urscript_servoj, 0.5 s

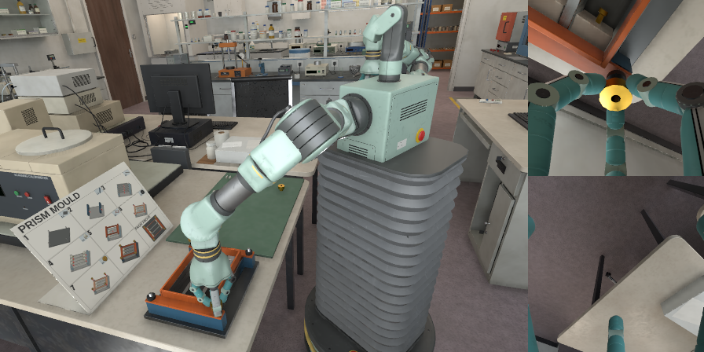R joints 107 66 -65 134 -114 147 153, 284 -300 373, 0 0 -100, 72 70 0, 142, tips 0 -82 147, 71 41 147, -71 41 147. L joints 62 128 -110 95 -87 55 -140, -4 689 95, 0 1 -100, 12 -99 -1, 23, tips 0 19 145, 17 -9 145, -18 -11 146. Torso joints 350. Base. Camera -517 907 692, 72 -54 -44, -62 -78 -6
servoj([1.8647, 1.1489, -1.1294, 2.3411, -1.9940, 2.5733, 2.6743]) # right
rq_move(0) # right
set_thumb([0.000, -0.082, 0.147]) # right
set_index([0.071, 0.041, 0.147]) # right
set_middle([-0.071, 0.041, 0.147]) # right
servoj([1.0809, 2.2339, -1.9143, 1.6639, -1.5165, 0.9650, -2.4521]) # left
rq_move(213) # left
set_thumb([0.000, 0.019, 0.145]) # left
set_index([0.017, -0.009, 0.145]) # left
set_middle([-0.018, -0.011, 0.146]) # left
set_torso([0.350])
set_base([0.000, 0.000, 0.0000])

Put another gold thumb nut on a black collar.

servoj([1.8639, 1.1488, -1.1298, 2.3407, -1.9946, 2.5727, 2.6741]) # right
servoj([1.0786, 2.2341, -1.9148, 1.6696, -1.5266, 0.9667, -1.7048]) # left
rq_move(198) # left
set_thumb([0.000, 0.024, 0.145]) # left
set_index([0.020, -0.012, 0.145]) # left
set_middle([-0.022, -0.013, 0.146]) # left
set_base([0.000, 0.000, -0.0001])
